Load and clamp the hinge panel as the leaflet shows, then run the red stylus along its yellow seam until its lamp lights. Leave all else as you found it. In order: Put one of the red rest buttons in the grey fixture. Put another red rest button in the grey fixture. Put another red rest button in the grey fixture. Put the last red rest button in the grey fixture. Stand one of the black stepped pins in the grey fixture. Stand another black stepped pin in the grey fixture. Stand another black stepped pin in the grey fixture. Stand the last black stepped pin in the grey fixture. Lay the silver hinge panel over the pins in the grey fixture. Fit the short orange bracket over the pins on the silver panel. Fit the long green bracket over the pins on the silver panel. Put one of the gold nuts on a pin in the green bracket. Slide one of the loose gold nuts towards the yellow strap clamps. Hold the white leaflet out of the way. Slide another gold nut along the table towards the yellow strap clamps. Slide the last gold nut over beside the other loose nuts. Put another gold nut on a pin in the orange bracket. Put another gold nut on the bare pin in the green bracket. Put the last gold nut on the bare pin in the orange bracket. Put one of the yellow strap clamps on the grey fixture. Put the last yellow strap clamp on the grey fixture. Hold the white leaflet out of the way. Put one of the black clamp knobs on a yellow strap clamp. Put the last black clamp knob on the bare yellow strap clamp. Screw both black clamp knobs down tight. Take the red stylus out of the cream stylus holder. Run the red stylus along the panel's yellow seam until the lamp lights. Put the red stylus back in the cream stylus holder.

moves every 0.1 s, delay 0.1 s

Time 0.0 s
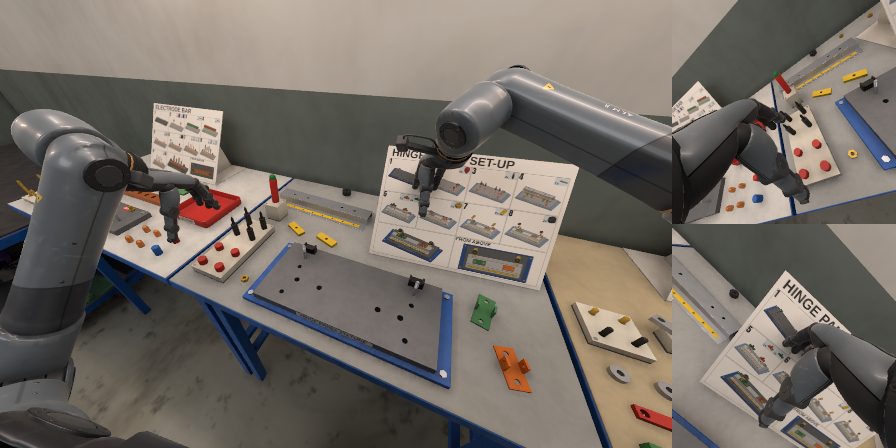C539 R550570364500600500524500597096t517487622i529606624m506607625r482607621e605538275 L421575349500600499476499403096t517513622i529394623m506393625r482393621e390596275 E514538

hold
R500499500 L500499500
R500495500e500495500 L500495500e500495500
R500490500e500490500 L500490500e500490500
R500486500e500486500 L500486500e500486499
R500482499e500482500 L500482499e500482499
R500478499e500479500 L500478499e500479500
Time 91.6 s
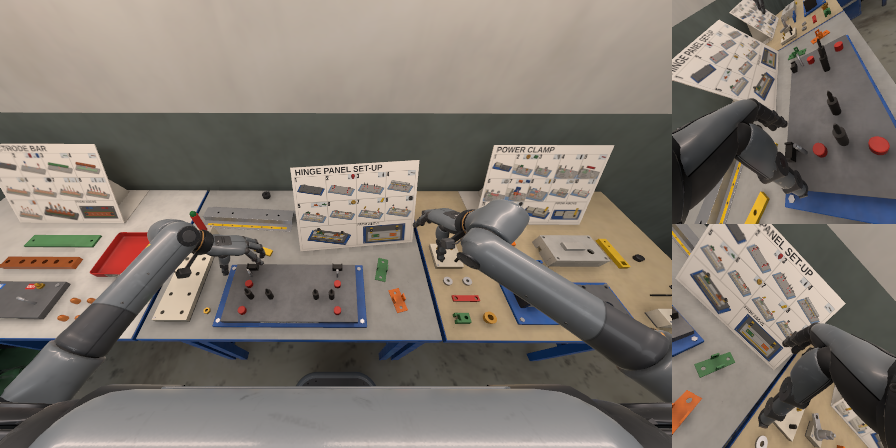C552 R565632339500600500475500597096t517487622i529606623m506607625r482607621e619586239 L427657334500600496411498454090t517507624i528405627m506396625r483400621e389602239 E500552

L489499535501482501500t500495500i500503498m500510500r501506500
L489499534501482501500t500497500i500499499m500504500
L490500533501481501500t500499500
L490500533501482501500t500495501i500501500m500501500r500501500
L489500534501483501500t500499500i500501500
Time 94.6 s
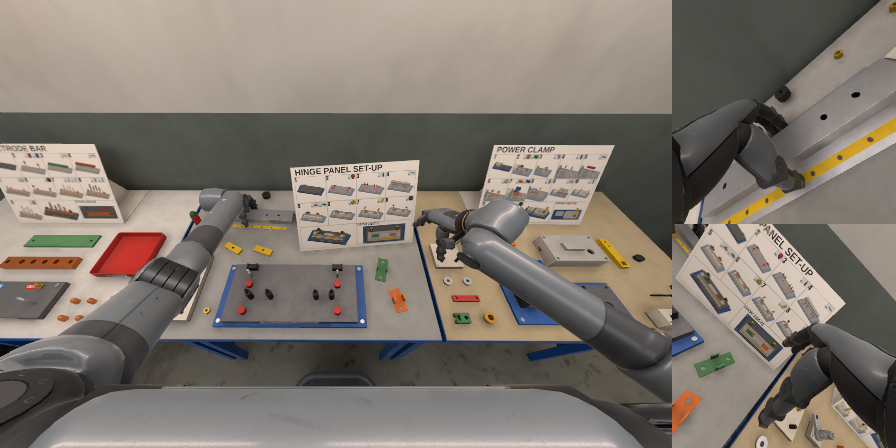C552 R565632339500600500475500597096t517487622i529606623m506607625r482607621e619586239 L412676397500600499494499400075t517499623i528408625m506408625r483407621e421599291 E500552

Lt500494500r501505500
Lt500494500i500503500m500505500r500505500
Lt500494500i500503500m500505500r500505500
Lt500495500i500503500m500505500r500505500
Lt500495500i500503500m500505500r500505500
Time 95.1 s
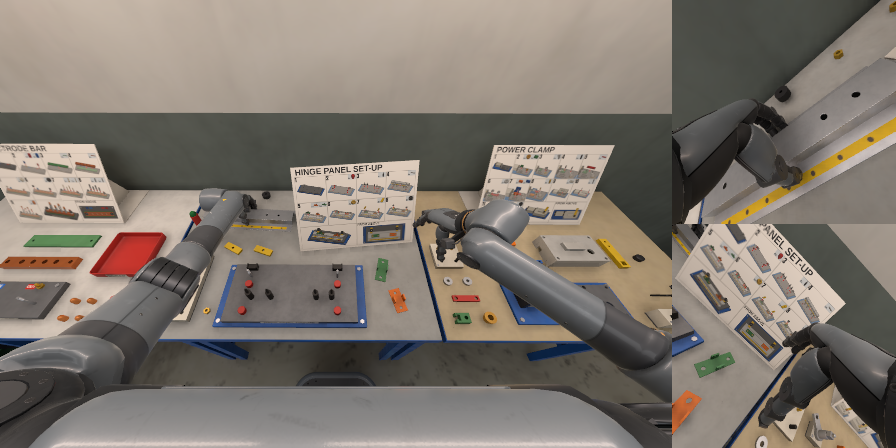C552 R565632339500600500475500597096t517487622i529606623m506607625r482607621e619586239 L412676397500600499494499400060t517490623i527412625m506415625r484415621e421599290 E500552

Lt500496500i500504500m500505500r500505500
Lt500496500m500505500r500505500
Lt500496500i500504500m500505500r500505500
Li500504500m500500499r500505500
Lt500501501i500504500m500499500r500499500
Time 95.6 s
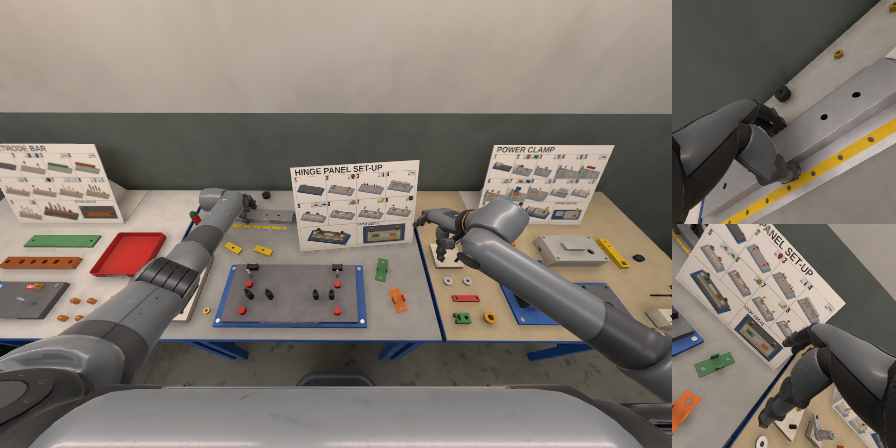C552 R565632339500600500475500597096t517487622i529606623m506607625r482607621e619586239 L412676397500600499494499400050t517485623i527417625m506421625r485421621e422599290 E500552

L500500499t500502500i500505500r500499500
Li500505500
Lt500500499i500501500
Lt500487499i500506499m500504499r500502500
Lt501475496i499513498m500507499r500503500
Lt502467492i499518496m500510498r500505499
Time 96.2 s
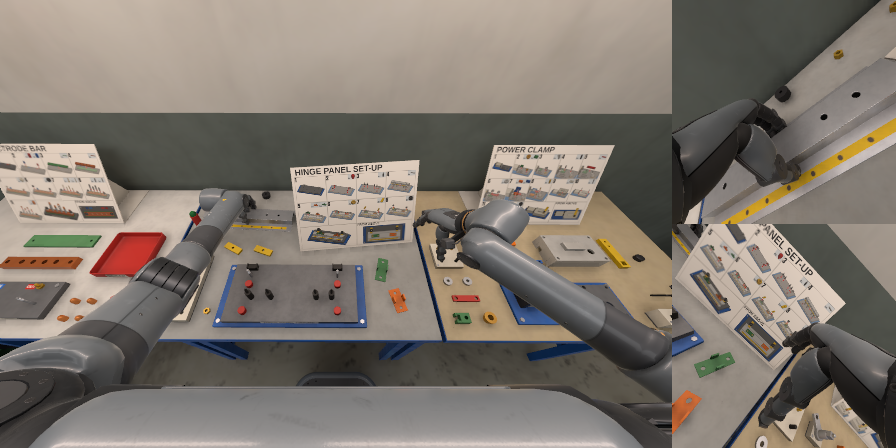C552 R565632339500600500475500597096t517487622i529606623m506607625r482607621e619586239 L412676397500600499494499400048t517485623i526421625m506420625r484420621e421599290 E500552

Li499518496
Lt503468491i498521495m500512497r500505499
Li498520496
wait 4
L500488500
L500475500
L500457502
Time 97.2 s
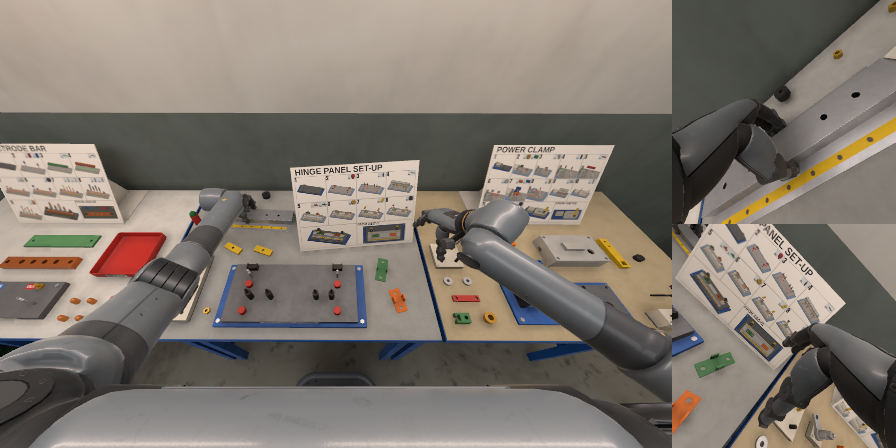C552 R565632339500600500475500597096t517487622i529606623m506607625r482607621e619586238 L412676396500600498494498400044t517482624i526422625m506422625r485421621e421600289 E500552

L501442500
L502436499501501500500
L501436500
L501438500
L501439499
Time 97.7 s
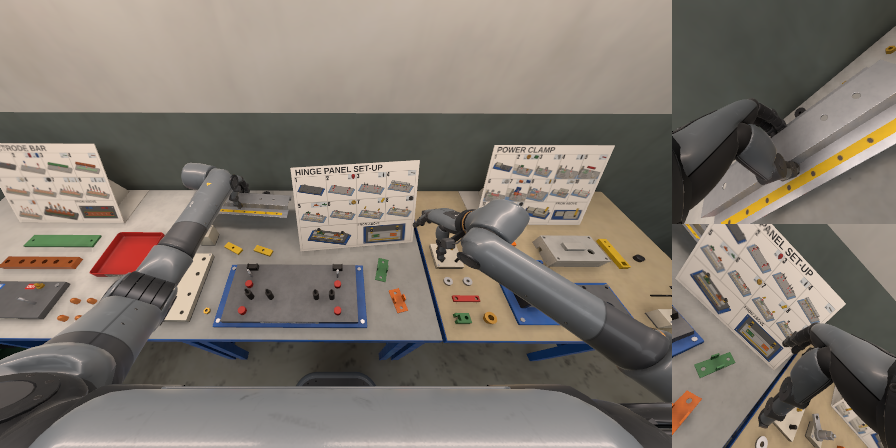C552 R565632339500600500475500597096t517487622i529606623m506607625r482607621e619586239 L412650397500600500493500400044t517483624i526422625m506422624r485421621e412600284 E500552

L501441492
L501445481
L501458465500499500500
L501473452
L503486445500499499500
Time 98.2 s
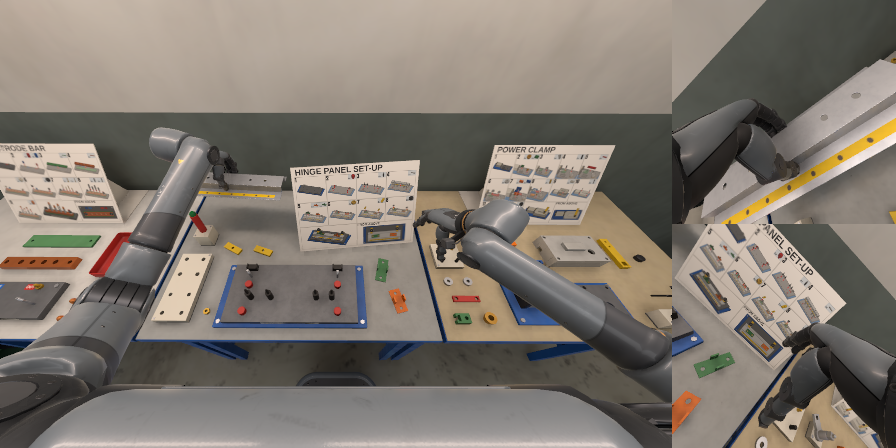C552 R565632339500600500475500597096t517487622i529606623m506607625r482607621e619586238 L412623389500600500494500400044t516483624i526422625m506422624r485421621e405599279 E500552

L505493443
L509496444499499500500t504467491m500510498
L513496445499499500500
L520496446
L525497448499499500500
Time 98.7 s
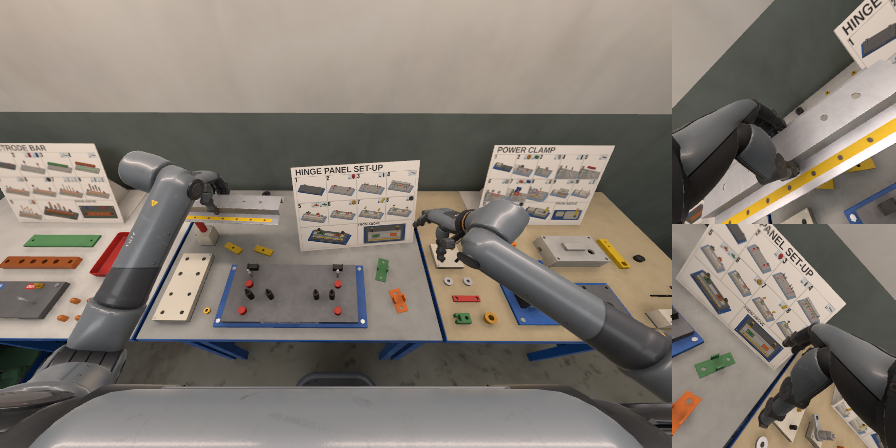C552 R565632339500600500475500597096t517487622i529606623m506607625r482607621e620586238 L415621360500600500496500400044t517483624i526422625m506422625r485422621e399608255 E500552

L531497451
L535497455500499500500
L540497459
L544497464499499499500
L540497473499499499500e517511491
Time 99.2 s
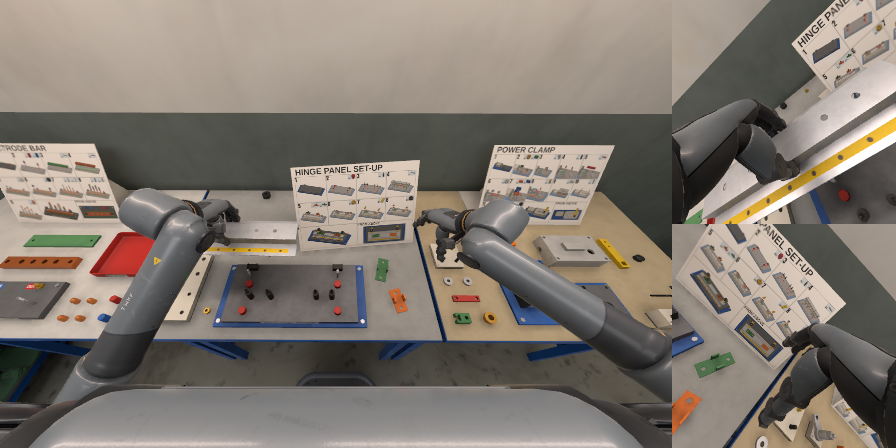C552 R565632339500600500475500597096t517487622i529606623m506607625r482607621e619586239 L431621335499600501498501400044t517483624i526422625m506422625r485422621e402612235 E500552

L534497482e547526495
L532497485e577534495
L538500484e573524490
L546504481500499500500e544510487
L544517482
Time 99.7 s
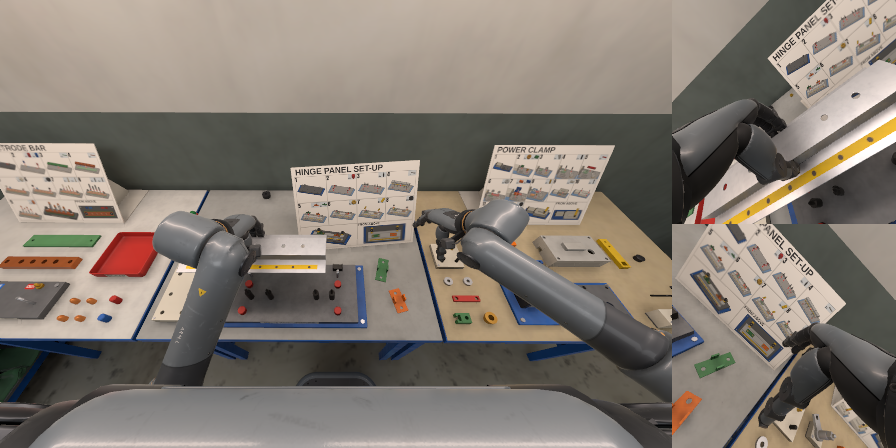C552 R565632339500600500475500597096t517487622i529606623m506607625r482607621e619586238 L450621324500600500499500400044t517483624i526422625m506422625r485422621e428623229 E500552

L534533486
L521544491
L509548496
L503541498
L501530499
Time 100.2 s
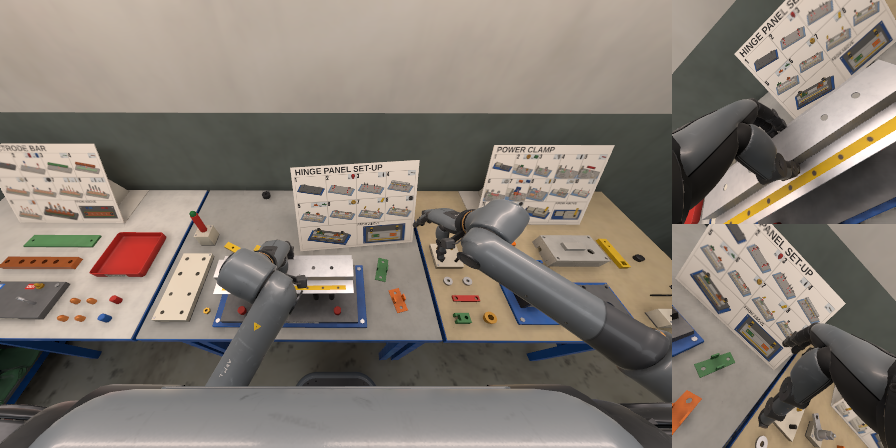C552 R565632339500600500475500597096t517487622i529606623m506607625r482607621e619586239 L465640318500600500500500400044t517483624i526422625m506422625r485422621e431622217 E500552

L500516499
L500505499
L500498500
hold
hold
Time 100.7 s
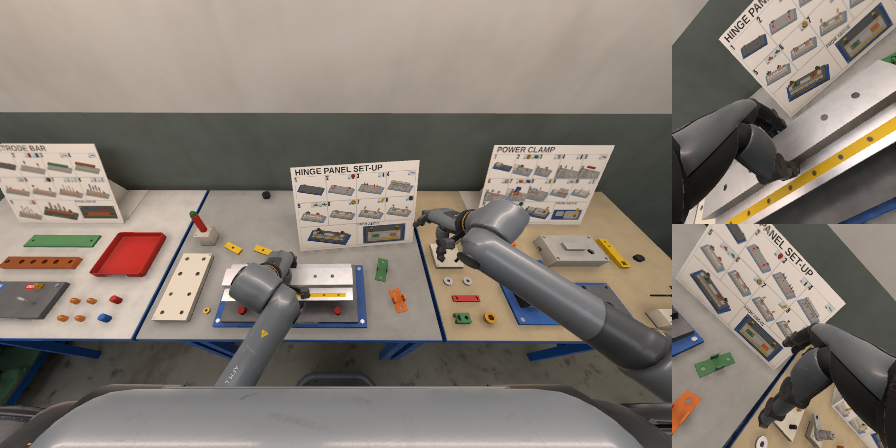C552 R565632339500600500475500597096t517487622i529606623m506607625r482607621e619586239 L466650318500600500500500400044t517483624i526422625m506422625r485422621e430621213 E500552

L500501496499500500500
L499507491497500500500
L498512488496501500500
L498513488496501500500
L499512491
L500509495499500500500
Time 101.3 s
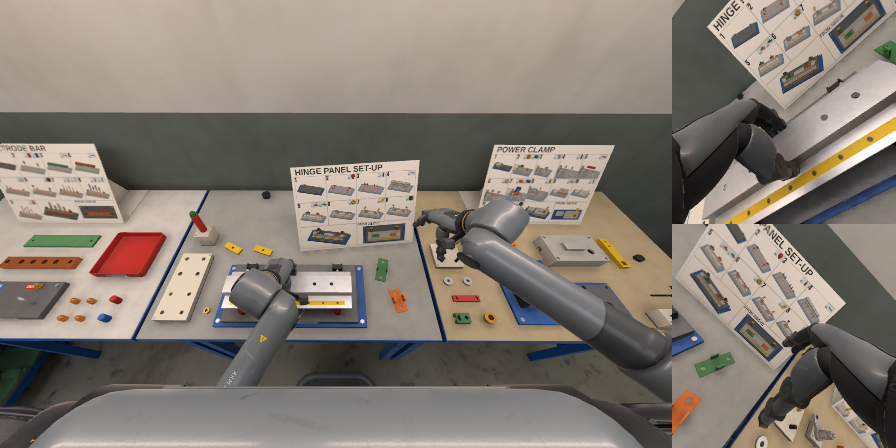C552 R565632339500600500475500597096t517487622i529606623m506607625r482607621e619586239 L465655314500600495499495400044t517483624i526422625m506422625r485422621e429619211 E500552

L500508497
L500507499
L500505500
hold
hold
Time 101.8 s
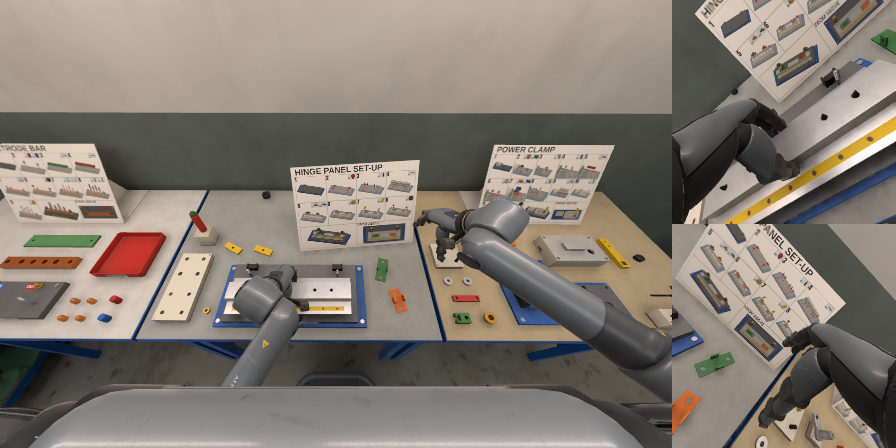C552 R565632339500600500475500597096t517487622i529606623m506607625r482607621e619586239 L465661312500600494499494400044t517483624i526422625m506422625r485422621e429619209 E500552

hold
hold
hold
L500496499
hold
hold
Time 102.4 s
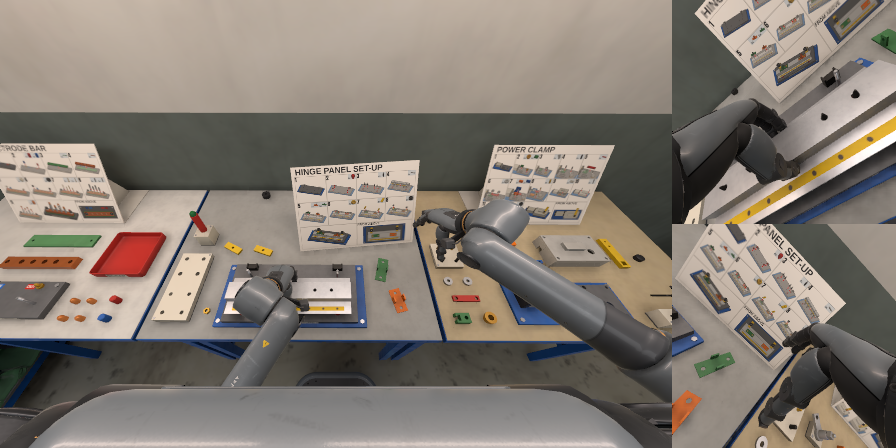C552 R565632339500600500475500597096t517487622i529606623m506607625r482607621e619586239 L465660312500600494499494400044t517483624i526422625m506422625r485422621e429619209 E500552

L500498500
L500501500
L500505500
L500506500
L500505500
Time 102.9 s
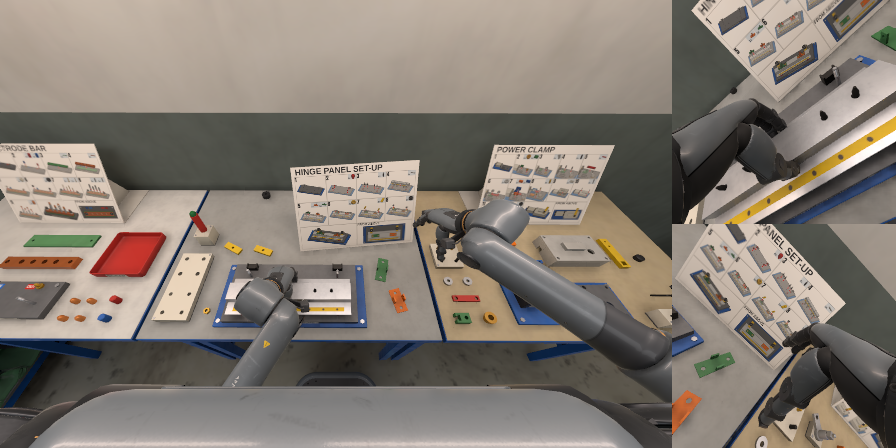C552 R565632339500600500475500597096t517487622i529606623m506607625r482607621e619586239 L465663312500600494499494400044t517483624i526422625m506422625r485422621e429619209 E500552

L500502499
L500500499
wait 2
L500502499t502482497i499510499m500505499r500502500
L500501499t500499500i500501500m500501500r500500501
Lt500501500i500499500m500499500r500499500
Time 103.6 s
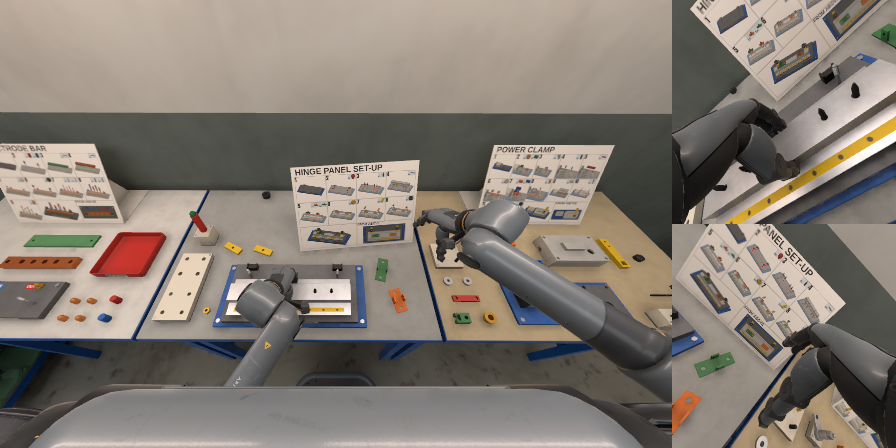C552 R565632339500600500475500597096t517487622i529606623m506607625r482607621e619586239 L465664312500600495499495400044t517483624i526422625m506422625r485422620e429619208 E500552

Lt500501500i500498500m500498500r500498500
Lt500501500i500498500m500498500r500497499
L500499500t500502500i500498500m500497500r500497500
L500492500t500509499i501492500m500491500r499492500
L501484500t500512500i501488500m500488500r499489501
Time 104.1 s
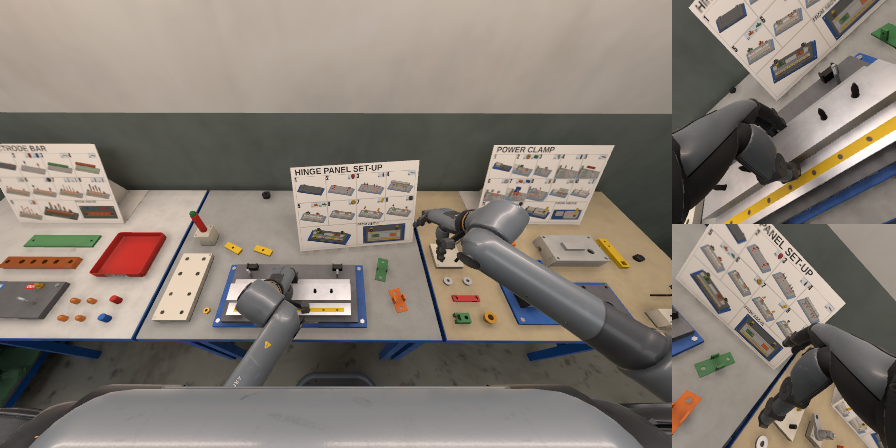C552 R565632339500600500475500597096t517487622i529606623m506607625r482607621e619586239 L465664312500600494499494400051t517486624i527419625m506418625r484418621e429619209 E500552

L506477500t500509500i501492500m500492500r499492500
L512475500t500504500i500498500m500498500r500498500
L522484500
L529496500e510505511
L524505500e500504511
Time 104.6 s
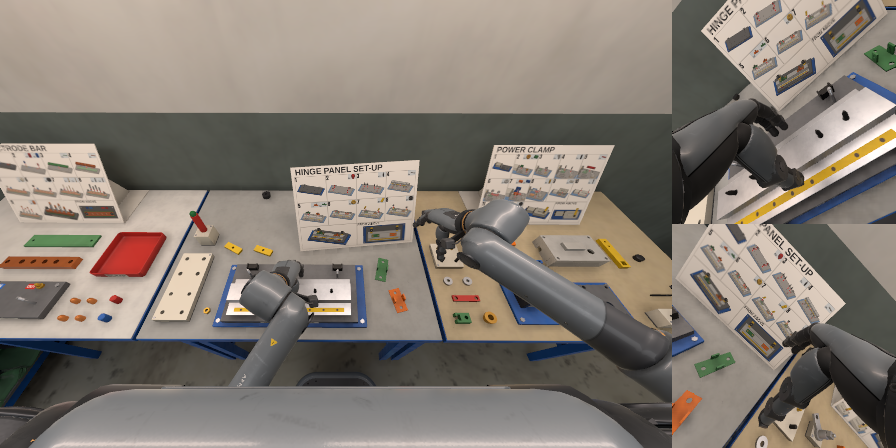C552 R565632339500600500475500597096t517487622i529606623m506607625r482607621e619586239 L472654312500600494499494400070t517496624i527410625m506410625r484410621e432620211 E500552

L515508500e497502507
L506507500
hold
hold
hold
hold
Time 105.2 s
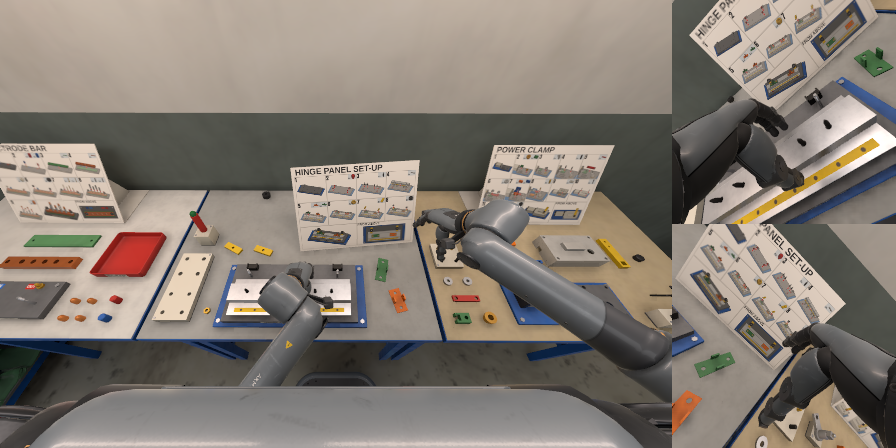C552 R565632339500600500475500597096t517487622i529606623m506607625r482607621e619586239 L477657312500600494499494400069t517496624i527411625m506410625r484411621e433621214 E500552

Lt500502500i500498500m500506499r500501500
Lt500507500i501492500m500522491r501516496
Lt500512499i501487499m500541470r503536482
Lt500514499i501487499m500538456r503545459
Lt500510498m500522461r502531454
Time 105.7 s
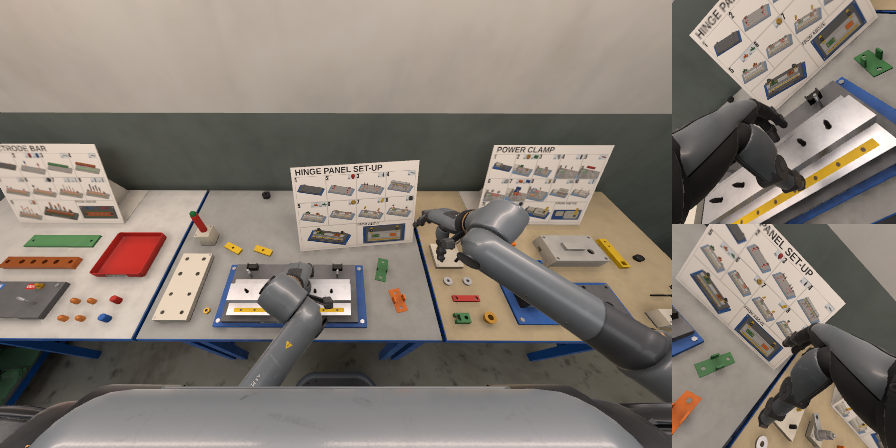C552 R565632339500600500475500597096t517487622i529606623m506607625r482607621e619586239 L477657312500600494499494400068t517503624i528403625m506434614r485428616e433621214 E500552

Lr501514468
Lr500503487
Lr500501494
L501499500500501500500r500500496
L509496500500504499500
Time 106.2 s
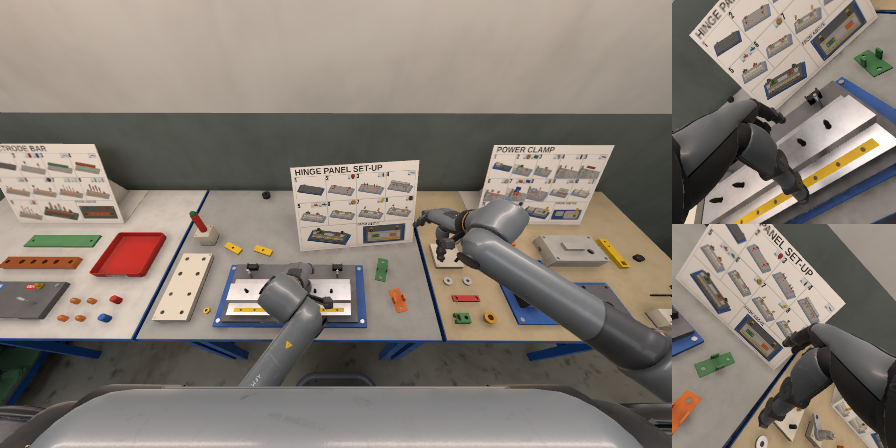C552 R565632339500600500475500597096t517487622i529606623m506607625r482607621e619586239 L477657312500600494499494400071t517513622i529395624m506456576r487460570e433621214 E500552

L518494501500508499500t500494502i500502501
L527494502501512500500t500492502i499504501
L532495502501515500500t500490502i499507501
L534496501501517499500t500489501i499510500
L533498501500517499500i499508499
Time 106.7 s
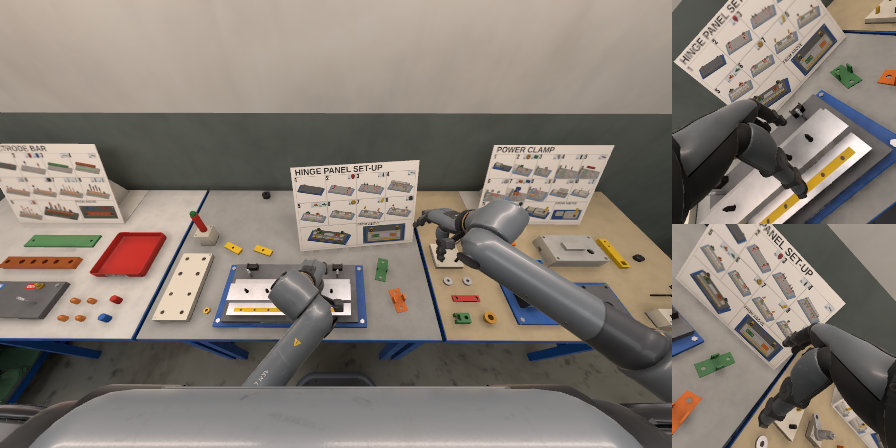C552 R565632339500600500475500597096t517487622i529606623m506607625r482607621e619586239 L488654313500600495482495402061t517506623i528402626m506456575r487460567e433623220 E500552

L533499502500518499500
L533499502501518499500t500509498i500506493e496503528
L533500502501518499500t500513497i500510486e491502533
L533501502501517499500t500497500i499508498m500500499r500500499e494501533
L538502502500517499500t500497500i500498500e503500533
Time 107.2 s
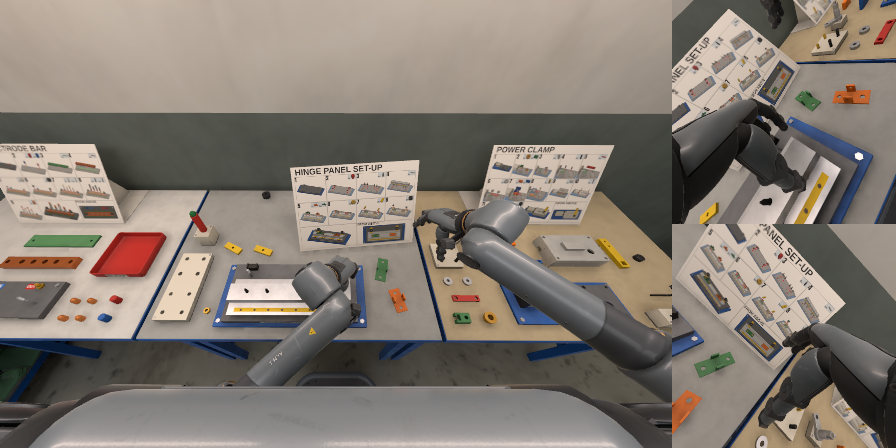C552 R565632339500600500475500597096t517487622i529606623m506607625r482607621e619586239 L506654314499600496451496413052t517505624i527416619m506456575r487460567e432625234 E500552

L543504502500517499500t500491500i500501496e503498541
L540508503501517499500t500493494i500501493e504496539
L535513503501517499500t500490489i500503493e502494536
L533515502500517499500t500495493e502492537
L531517502500517499500t500496493e506491535
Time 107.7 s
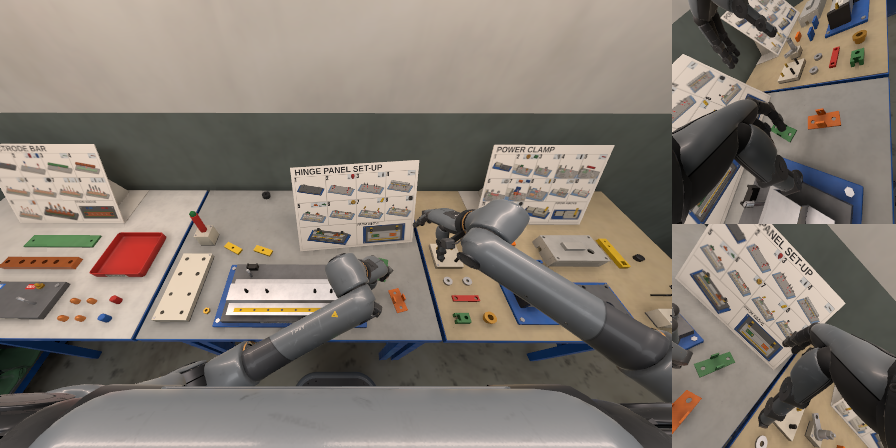C552 R565632339500600500475500597096t517487622i529606623m506607625r482607621e619586239 L527657315499600498426498433039t517493619i527420613m506456575r487460566e434623253 E500552

L532518502501517499500t500495499i500504499e508489535
L531518502501516499500t500488499i499510498m500500497r500499498e510488533
L524514502500512499500t500498498i500500501m500501500r500500501
L517509501500508499500t500502496i500496501m500500501r500500501
L508505500m500500502
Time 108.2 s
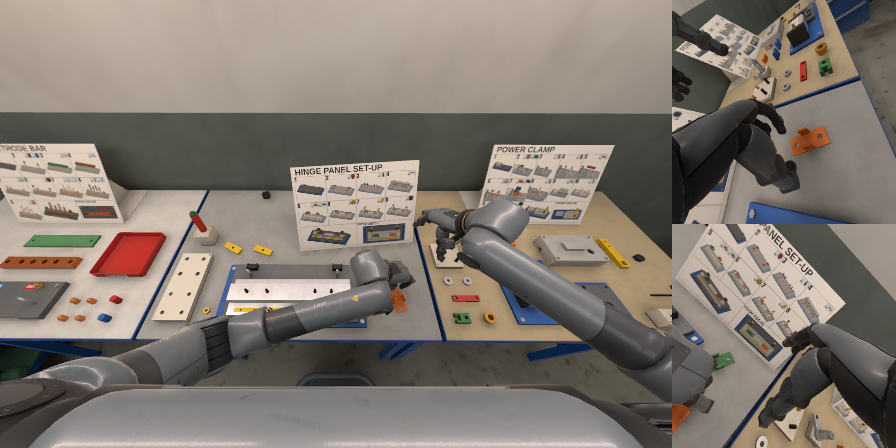C552 R565632339500600500475500597096t517487622i529606623m506607625r482607621e619586239 L543666316498600499410498457025t517483614i526427610m506456573r487460565e440618271 E500552

L502501500500501499500
Li500499500
hold
hold
hold
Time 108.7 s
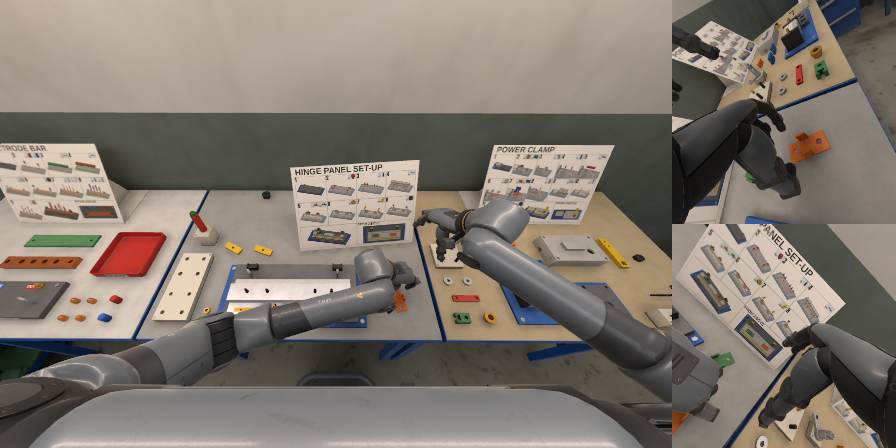C552 R565632339500600500475500597096t517487622i529606623m506607625r482607621e619586239 L545667316499600499408499460033t517488610i527420612m506456575r487460567e441617272 E500552

hold
L500501500
hold
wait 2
L504505496
L507512492501500499500
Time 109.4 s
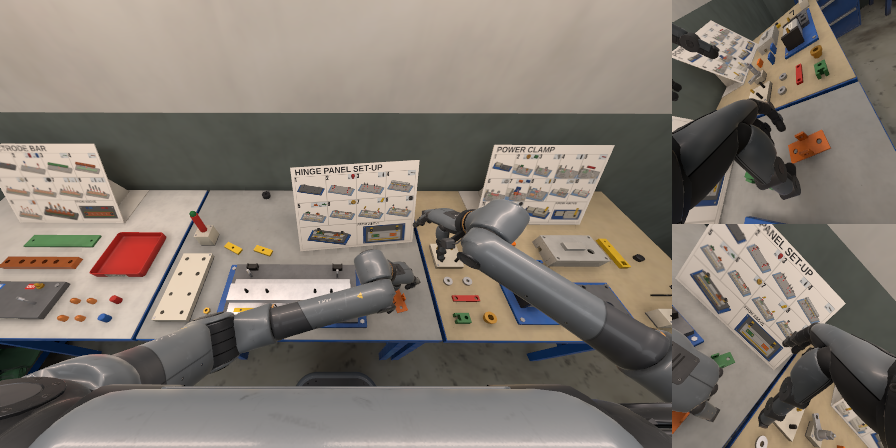C552 R565632339500600500475500597096t517487622i529606623m506607625r482607621e619586239 L545668316499600499408499460033t517488610i527420612m506456575r487460567e441617272 E500552

L507517492
L505518494
L503517497
L500514499t500497498i500502498
L499509500t500495497i499505497
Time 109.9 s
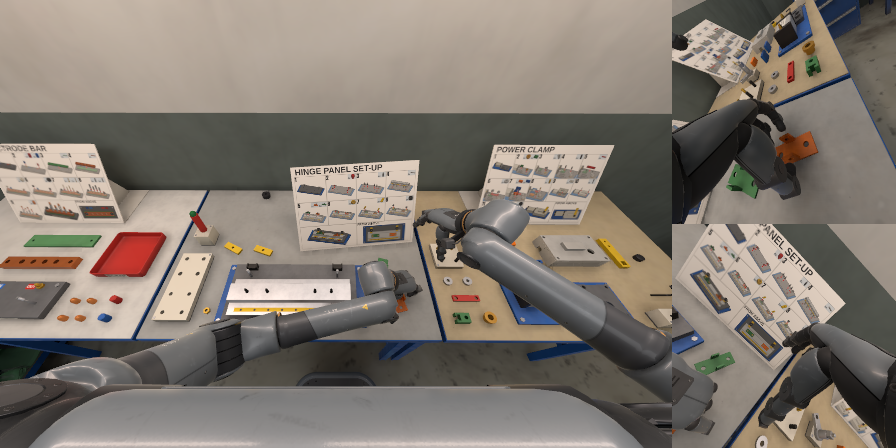C552 R565632339500600500475500597096t517487622i529606623m506607625r482607621e619586239 L548676313500600500408500460033t517488610i527420612m506456575r487460567e444619269 E500552

Lt500495498
L500501500t500496499i500504499
Lt500495500i499505500
hold
Li499505500
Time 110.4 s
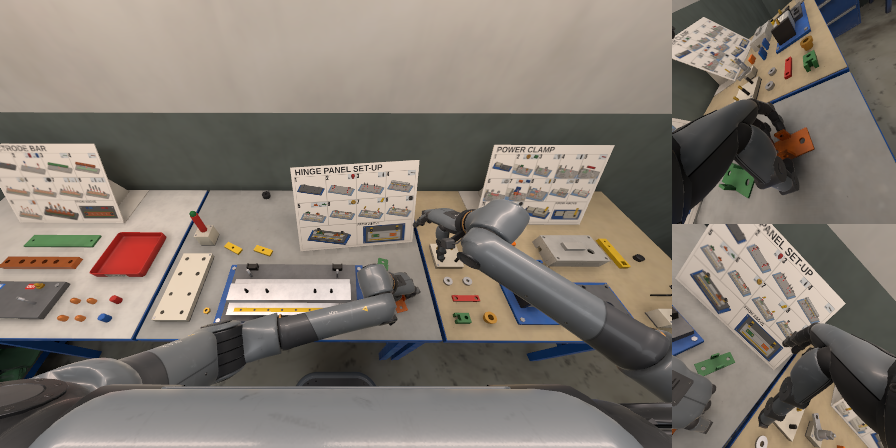C552 R565632339500600500475500597096t517487622i529606623m506607625r482607621e619586239 L548678313500600500408500460024t517481608i526427609m506456575r487460567e445619269 E500552

Lt500498500i499505500
Lt500501500i500501500
Lt500499499i500502499m500500499r500500499
Lt501496499i500504498m500500497r500500497
Lt501493498i500507497
Lm500500497r500500497
L499498500t501492498i500508497m500500497r500500497
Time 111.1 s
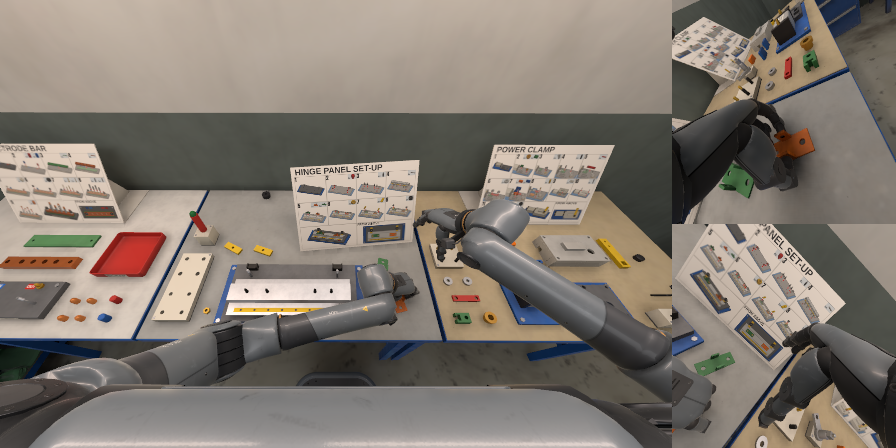C552 R565632339500600500475500597096t517487622i529606623m506607625r482607621e619586239 L548678313500600500408500460018t517478607i526431609m506456572r487460564e445619269 E500552

L497489500500498500500m500500497r500500497
L492478500500495500500m500500497r500500497
L483468501500489500500m500500497r500500497
L474462501500484500500
L468459502500480500500m500500497r500499497
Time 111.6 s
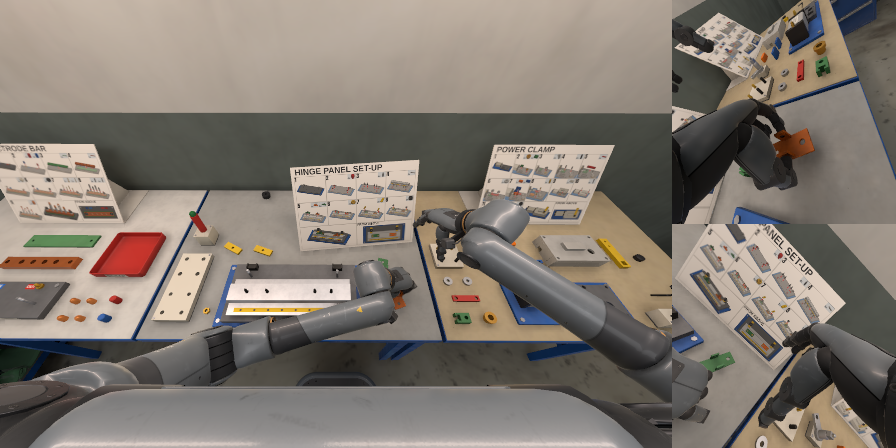C552 R565632339500600500475500597096t517487622i529606623m506607625r482607621e619586239 L543668313500600500414500450018t517477607i526431609m506456568r487460560e441620266 E500552

L467459502500479500500
L468462502500479501500m500500497
L468469502500479501500m500499498r500499499
L465479503499479501500e490503483
L461489503500479501500e487502481
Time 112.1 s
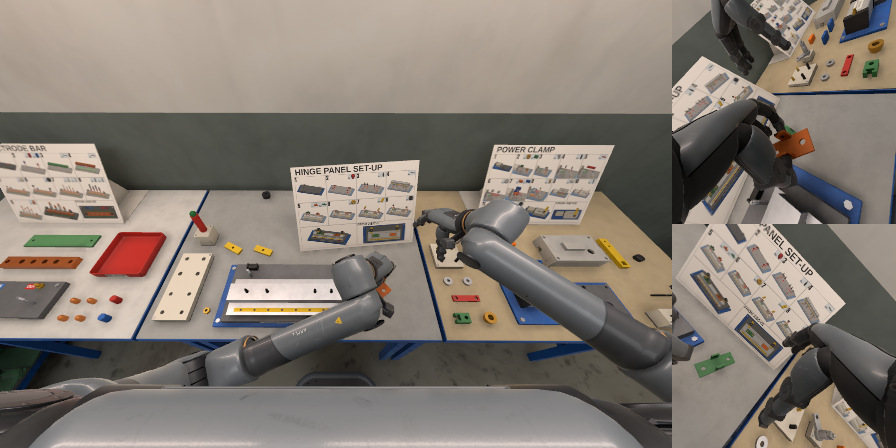C552 R565632339500600500475500597096t517487622i529606623m506607625r482607621e619586239 L525649315501600500439500421018t517477607i526431609m506455564r487458557e434623255 E500552

L464496503500479501500e490502480
L468499502500479501500
L470500502500479501500
L470500502500478501500
L470501502500478500500
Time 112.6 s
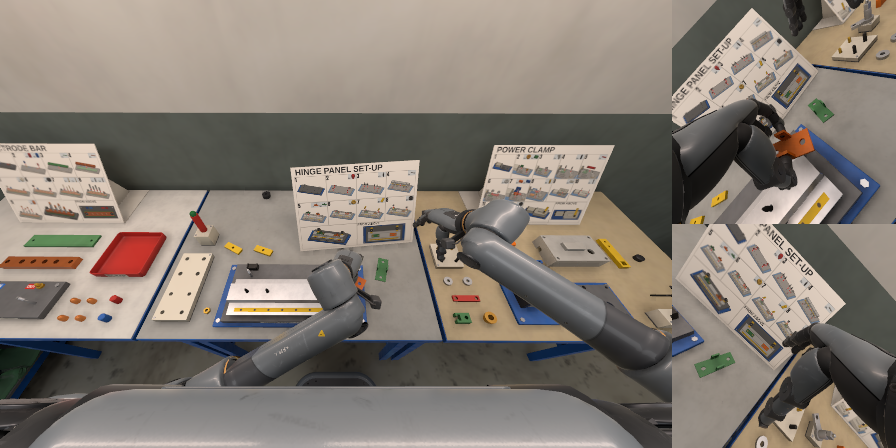C552 R565632339500600500475500597096t517487622i529606623m506607625r482607621e619586239 L507647316500600500473500404018t517477607i526431609m506455564r487458557e429624245 E500552

L470502502500479500500
L469504502500480501500
L469505502500481501500
L475506502500485501500
L483505502500490500500e497499495
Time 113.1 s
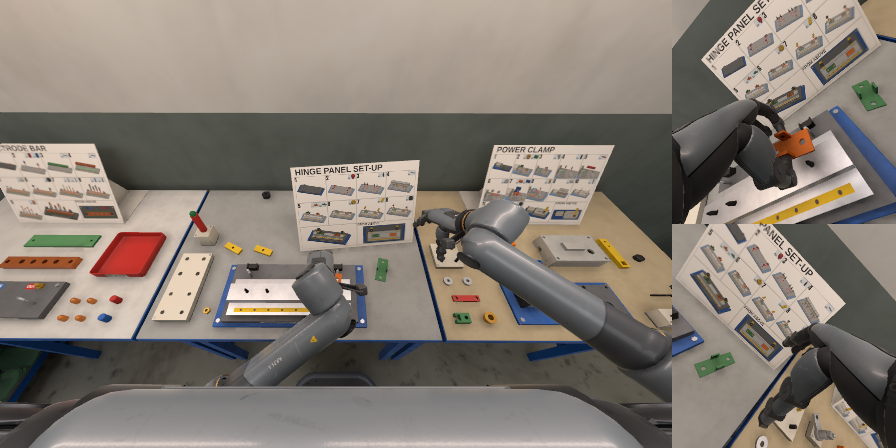C552 R565632339500600500475500597096t517487622i529606623m506607625r482607621e619586239 L491649318500600500511500401018t517477607i526431609m506455564r487458557e429624235 E500552

L491503501500495500500
L497501500
hold
L500500500500500501500
hold
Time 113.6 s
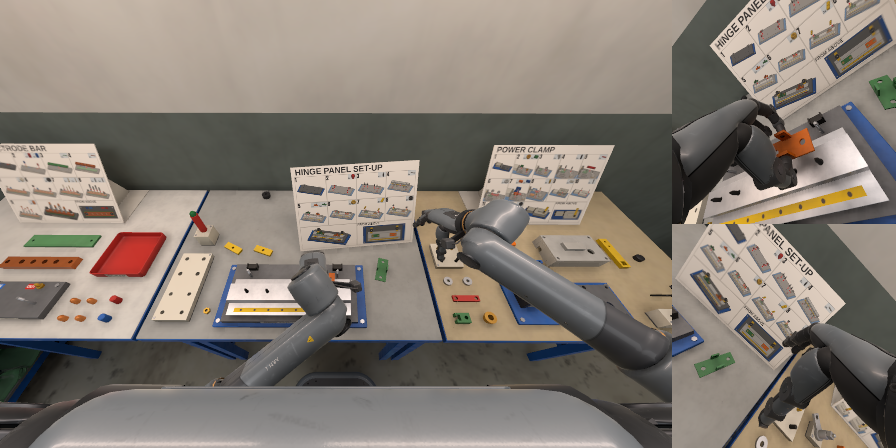C552 R565632339500600500475500597096t517487622i529606623m506607625r482607621e619586239 L487650318500600500517500401018t517477607i526431609m506455564r487458557e428624234 E500552

hold
L502503492501500498500
L503507485502500497500
L502510484
L501510489501500499500
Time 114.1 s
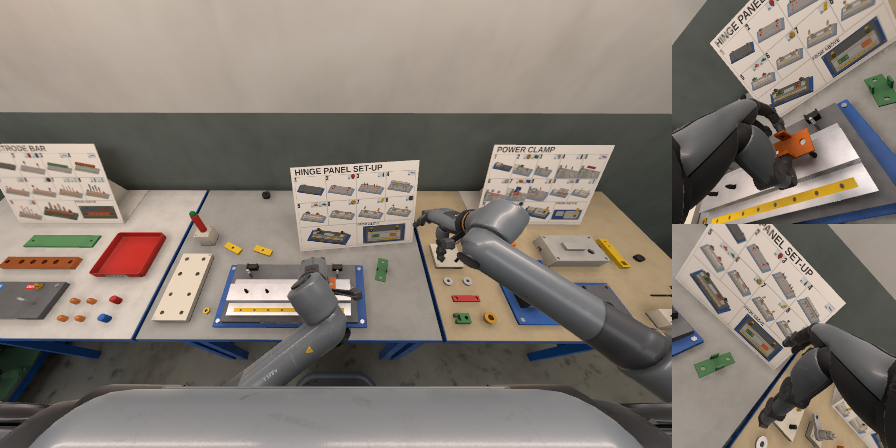C552 R565632339500600500475500597096t517487622i529606623m506607625r482607621e619586239 L488652314502600501517501401018t517477607i526431609m506455564r487458557e427623230 E500552

L500513495
L500514499
L500514500
L500513500
L499508499
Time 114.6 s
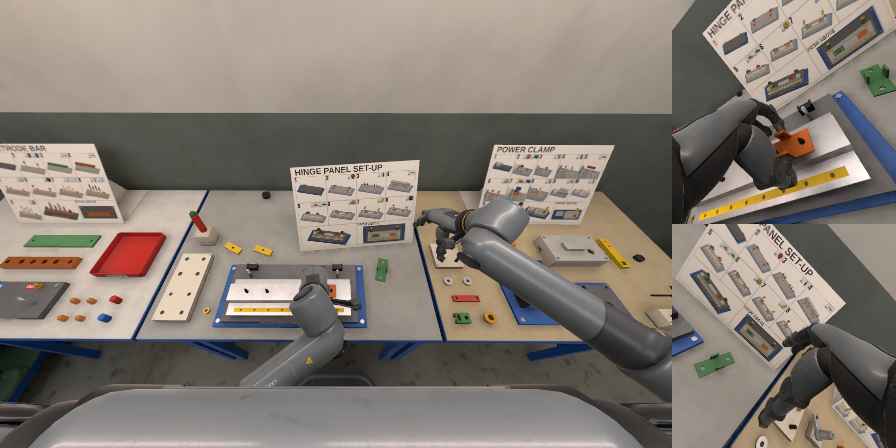C552 R565632339500600500475500597096t517487622i529606623m506607625r482607621e619586239 L488659312502600502517501401018t517477607i526431609m506455564r487458557e425622227 E500552

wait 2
L500500500
Lt501495499i500507498r500499500
Lt500498500i500502500
Lt500501500i500499500r500501500
L500499500t500502500i500499500r500501500
Lt500502500i500498500
Lt500503500
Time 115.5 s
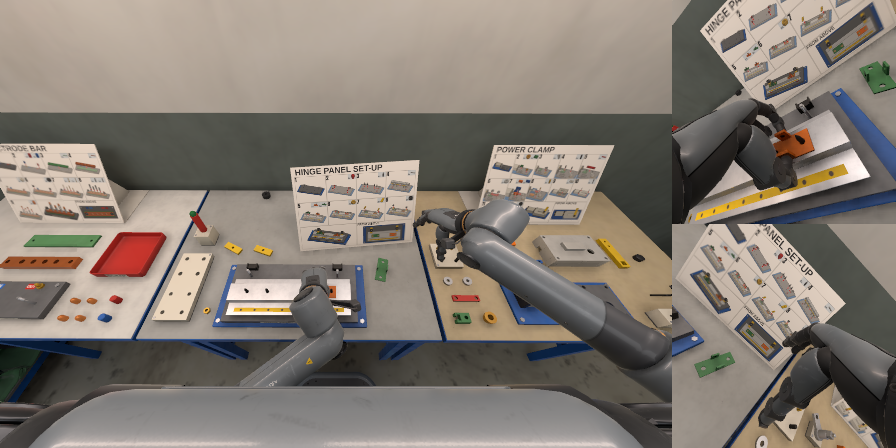C552 R565632339500600500475500597096t517487622i529606623m506607625r482607621e619586239 L488660312502600502517501401020t517479608i526429609m506455564r487458557e425622227 E500552

L500498500t500506500i500494499m500500502r500500502
L501490500t500507501i500493500m500501505r500501505
L503480502500503500500t500505501m500502507r500501505
L509471506500510500500m500501508r500501506e498501516
L517467511500518500500t500501501i500499501r500501505
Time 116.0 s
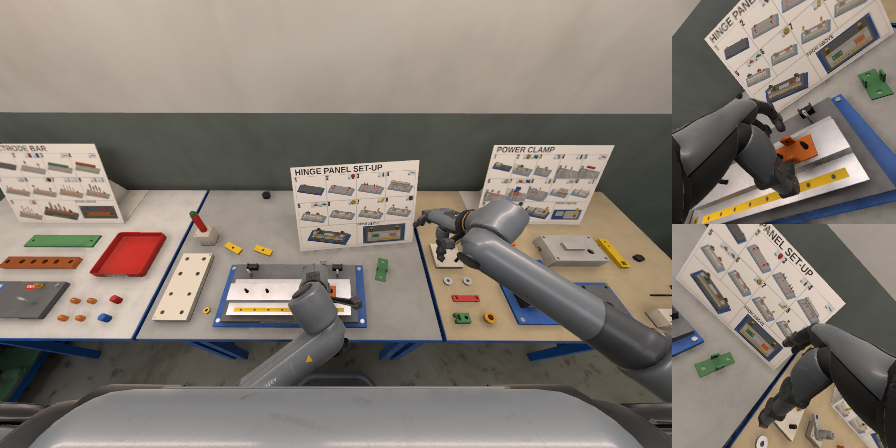C552 R565632339500600500475500597096t517487622i529606623m506607625r482607621e619586239 L489655313502600502514501401030t517486608i527422609m506457569r487459561e425623228 E500552

L524469516500524501500m500499504r500500504
L527473519500528501500t500501502i500499502
L528481519500530501500m500500501r500500501
L528490518500531500500r500500501
L528497518500531500500
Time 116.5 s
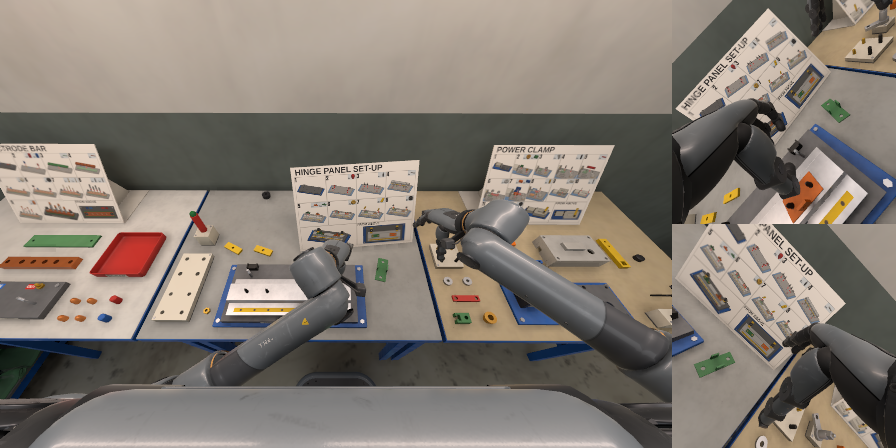C552 R565632339500600500475500597096t517487622i529606623m506607625r482607621e619586239 L503641321501600501466501406033t517487610i527420611m506456575r487460566e425623245 E500552

L528499519500530500500
L529500519500530500500
L529500519500530500500
L529501520500530500500
L529502520499530500500
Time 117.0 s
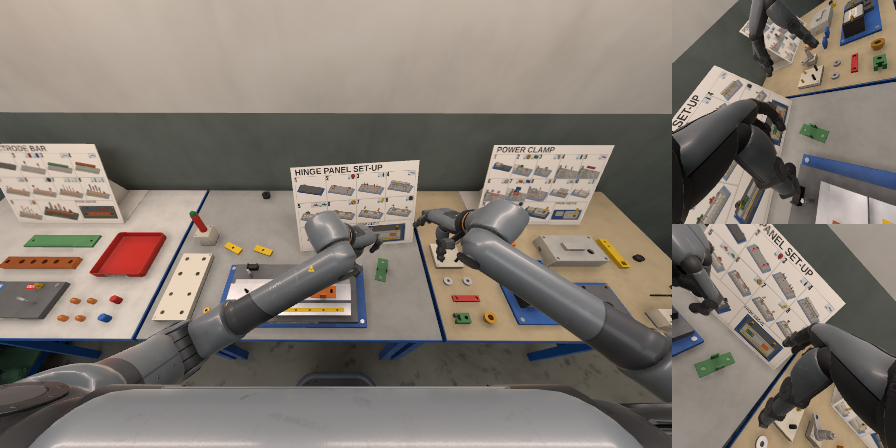C552 R565632339500600500475500597096t517487622i529606623m506607625r482607621e619586239 L518641331500600500421500439033t517487611i527420612m506456575r487460567e426617267 E500552

L527507518499531500500
L525515517499530500500
L524528517500526499500
L522539516500521499500
L518545513500517500500
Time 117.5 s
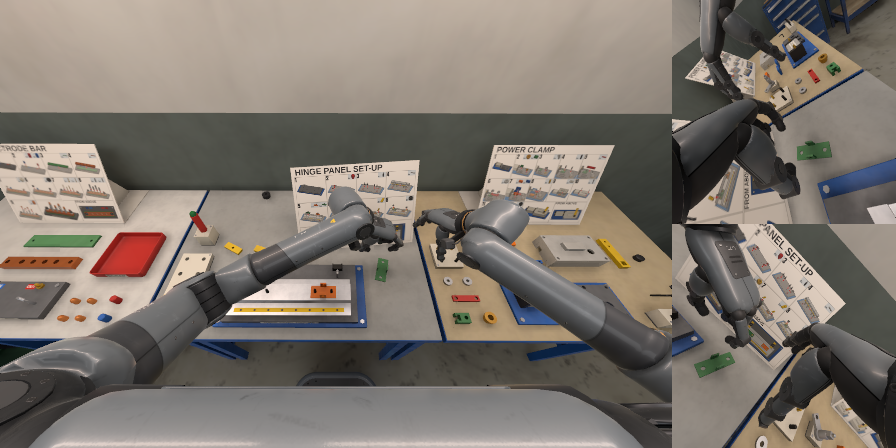C552 R565632339500600500475500597096t517487622i529606623m506607625r482607621e619586239 L533649340500600499401500488033t517487611i527420612m506456575r487460567e435607287 E500552

L514544510500514500500
L509535507500510499500
L505524504500506499500
L502513502500503500500
L500505500
